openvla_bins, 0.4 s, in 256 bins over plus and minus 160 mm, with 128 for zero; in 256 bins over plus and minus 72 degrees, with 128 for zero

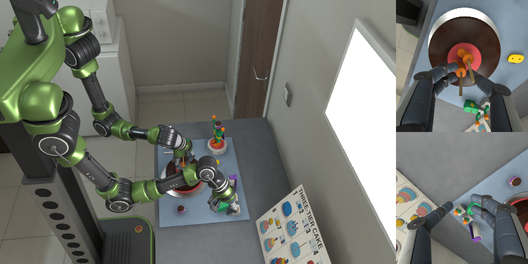R 97 308 1361, 1 69 73, -89 -32 32, 32, tips 0 -25 146, 12 24 147, -12 24 147. L -65 151 1576, 0 70 71, 85 -38 37, 14, tips 0 16 145, 12 -15 146, -12 -14 147. Base. Camera 1370, 0 -69 -72

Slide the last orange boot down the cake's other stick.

128 128 128 128 128 128 65 128 128 128 128 128 128 128 128 128 128 131 130 128 128 128 21 128 128 128 128 128 128 128 128 128 128 128 128
